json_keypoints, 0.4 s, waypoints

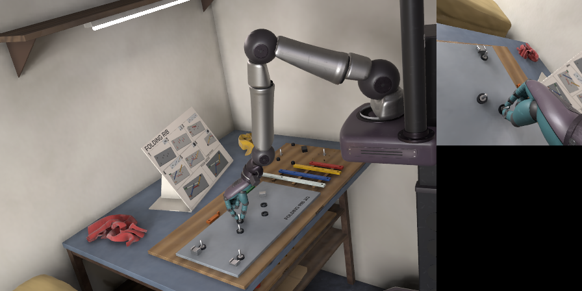R 503 181 809, 0 0 -100, 93 37 -1, 0, tips 15 36 125, 16 55 125, 7 44 71, -10 41 64, -21 39 58. Base. Camera -252 1378 1661, 50 -77 -38, -86 -47 -18
{"arm": {"points": [503.5, 181.3, 928.7, 493.6, 177.3, 808.8, 512.2, 184.8, 808.7], "thumb": [14.9, 36.4, 124.6], "index": [16.1, 55.3, 125.4], "middle": [6.5, 43.7, 71.4], "ring": [-9.6, 40.8, 63.6], "little": [-20.9, 39.0, 57.6]}, "base": [0.0, 0.0, 0.000]}

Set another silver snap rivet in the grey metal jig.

{"arm": {"points": [503.6, 181.3, 926.7, 491.0, 176.2, 806.8, 515.2, 185.9, 806.6], "thumb": [14.8, 30.1, 124.7], "index": [15.0, 61.0, 125.7], "ring": [-9.6, 40.8, 63.4], "little": [-21.4, 39.0, 58.2]}, "base": [-0.1, 0.1, 0.000]}
